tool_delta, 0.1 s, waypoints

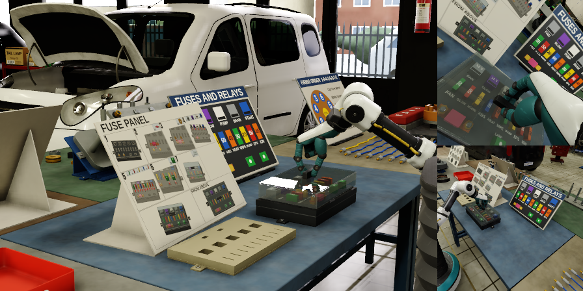R 237 355 1500, -2 100 5, -86 -4 50, 8, tips 17 35 125, 24 59 126, 8 58 126, -10 43 56, -22 42 51. Base. Camera 457, 0 19 98, 100 -1 0

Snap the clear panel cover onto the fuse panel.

R499503500500500500492t502531486i497484493m497485493r500500500l500500500 B500500500
